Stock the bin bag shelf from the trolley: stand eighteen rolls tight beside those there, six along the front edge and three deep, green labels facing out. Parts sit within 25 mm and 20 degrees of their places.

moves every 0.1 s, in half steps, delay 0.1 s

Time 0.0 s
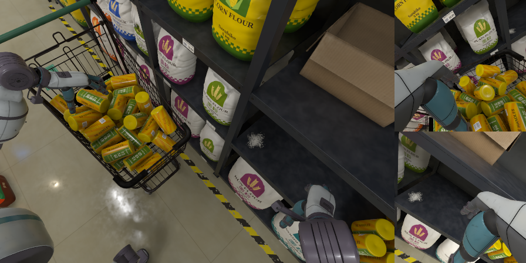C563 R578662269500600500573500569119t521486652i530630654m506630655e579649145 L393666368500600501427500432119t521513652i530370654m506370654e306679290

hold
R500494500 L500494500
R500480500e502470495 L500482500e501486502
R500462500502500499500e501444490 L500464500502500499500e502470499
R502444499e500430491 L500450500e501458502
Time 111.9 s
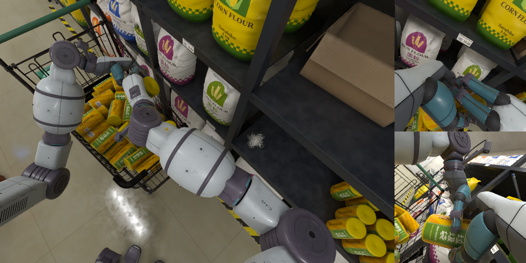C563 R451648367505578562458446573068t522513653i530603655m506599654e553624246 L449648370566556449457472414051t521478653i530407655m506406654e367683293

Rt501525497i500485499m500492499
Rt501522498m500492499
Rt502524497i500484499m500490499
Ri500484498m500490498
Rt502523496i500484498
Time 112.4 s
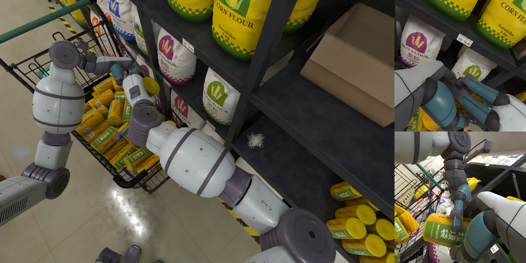C563 R451648367505579562458446573056t521520653i530599655m506594654e553624246 L449648370566556449457472414051t521478653i530407655m506406654e367683293

hold
hold
R499498498
R499496498 Lt503477496i499514497
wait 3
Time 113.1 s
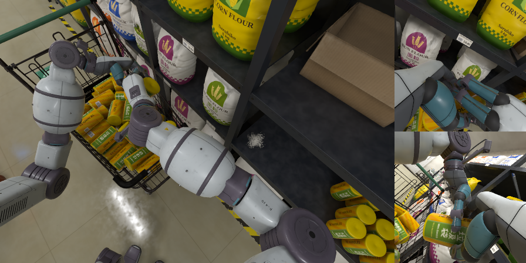C563 R451648367505579562458446573055t521520653i530598654m506593654e553624246 L449648370566556449457472414053t522479653i529406655m506406654e367683293

L500502500t501488499i500507499m500504499
R499498498 L500504500498502501500t499500500i500501500m500501500
R499498498503500501500 Lt499500500i500499500m500499500
Lt500499500
L500500500t500498500i500499500m500499500
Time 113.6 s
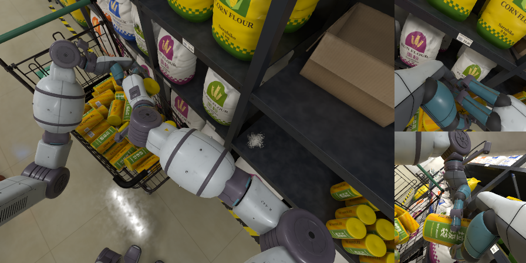C563 R451648367505578562458445572053t521521653i530596654m506593654e553625246 L449649370565555448456471415058t521483653i529405655m506404655e366683293

Lt500499500i500499500m500499500
L497500499t500502500i500495500m500495500
L497500499t500505500i500491500m500491500
Lt500509499i500487499m500487499
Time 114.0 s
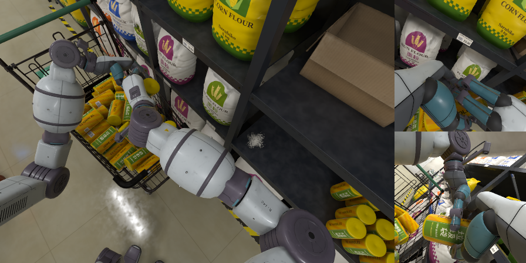C563 R451648367505578562458445572053t522521653i530596654m506593654e553624246 L449649370565555448456471415064t522485654i529401655m506401655e366683293

Lt500511500i500489500m500489500
L498498501t500509500i500491500m500492500
R503500498 L498496504
R519504489499500498500 L485486514i500498500
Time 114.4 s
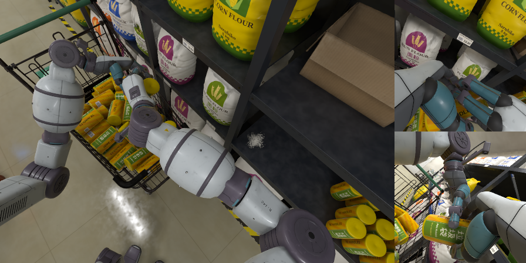C563 R452648366505578562458445572052t522521653i530595654m506593654e554624246 L449648370565555448456471415090t521497653i529387655m506387654e366682294

R540510473498504497500 L468474524
R566518458496506493500e539488448 L448468529505504501500e462476534
R585524447495508491500e549482433 L438478521511510503500e426474533
R599526440495510491500e553480417 L441516487523522507500e413490503
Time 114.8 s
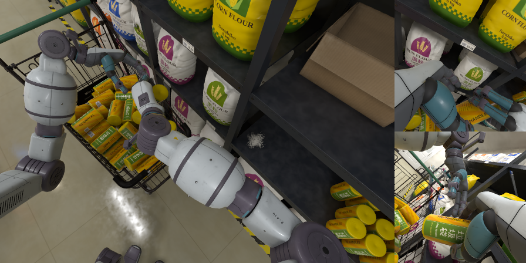C563 R462651360510579561458448574052t522521653i530595654m506593654e558624239 L440644375563557448455473415090t521498653i529387655m506387654e362679298

R605530434494510490500e551482406 L455558448535532512500
R610532431494512490500e547480404 L464580428538538512500
R613532432492512491500 L467576429538540512500
R611532433491512489500 L466568439536542513500
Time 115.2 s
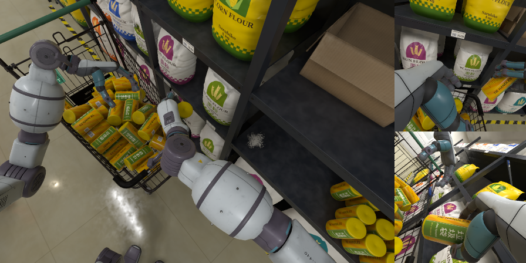C563 R485658346520580557461453580052t522521653i530595654m506593654e569620220 L430656365546575452437489423090t521498653i529387655m506387654e346681293

R609536432493512488500e530476403 L464564445536542513500
R607538433493512488500e525474406 L465560449535542512500
R607536433493514488500e521474408 L465556449533544513500
R608538430491514489500e516476411 L466552451533544513500
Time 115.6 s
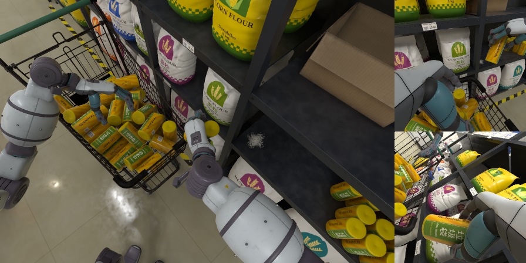C563 R509666332531581550465461585052t522521653i530595654m506593654e576615199 L422670353524590464417500444090t521498653i529387655m506387654e332683284

R608540430490514487500e511476414 L464550456532544514500
R606540431492514486500e507476419 L464546459532544514500
R605538434492514486500e505476422 L463540462532544514500
R604544432490514487500e502480426 L463542462530546515500
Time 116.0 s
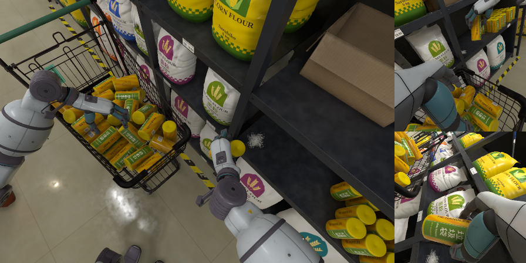C563 R536675315545580541471470591052t522522653i530595654m506593654e579609176 L412682343504599485402500478090t521498653i529387655m506387654e317680277

R604542432492514486500e499478433 L463538466528546516500
R606542431492516486500 L464532471527546514500
R605544430491516485500 L464528475527546514500
R601546432491516485500 L462526476525548515500
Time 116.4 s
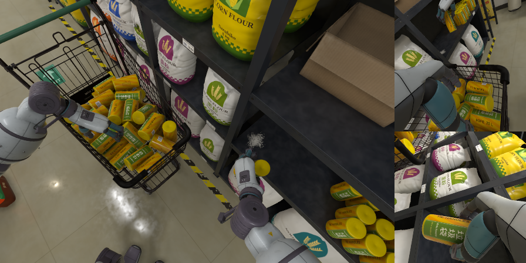C563 R559685301557576530478478595052t522522653i530595654m506593654e578605162 L404689338491599508401490512090t521498653i529387655m506387654e305675274

R601546432491516485500 L462522479525548515500
R601548432491516485500 L463516485524546516500e455466504
R601550432491516485500 L464508491522546517500e461466509
R599552431491518485500 L467504496519542516500
